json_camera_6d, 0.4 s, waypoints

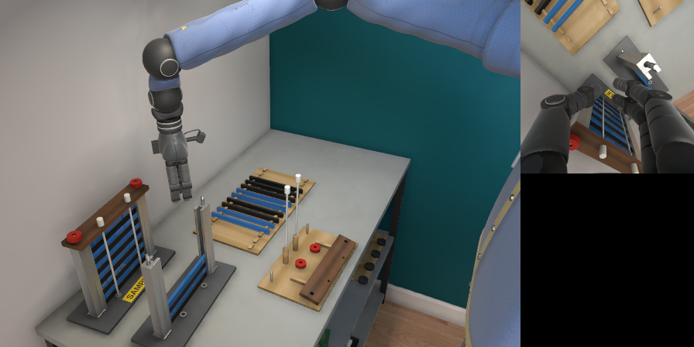R -214 47 1196, 3 87 49, 32 45 -83, 17, tips 0 -20 177, 15 19 178, -15 19 178. Base. Camera 907, -2 -86 -52
{"arm": {"position": [-0.214, 0.047, 1.196], "rotation": [0.946, -0.187, 0.266, 0.323, 0.453, -0.831], "gripper": 0.017, "thumb": [0.000, -0.020, 0.177], "index": [0.015, 0.019, 0.178], "middle": [-0.015, 0.019, 0.178]}, "base": [0.000, 0.000, 0.000]}

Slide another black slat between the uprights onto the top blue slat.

{"arm": {"position": [-0.153, -0.022, 1.332], "rotation": [0.988, 0.058, -0.143, -0.153, 0.468, -0.870], "gripper": 0.016, "thumb": [0.000, -0.020, 0.177], "index": [0.015, 0.019, 0.178], "middle": [-0.015, 0.018, 0.178]}, "base": [0.000, 0.000, 0.000]}
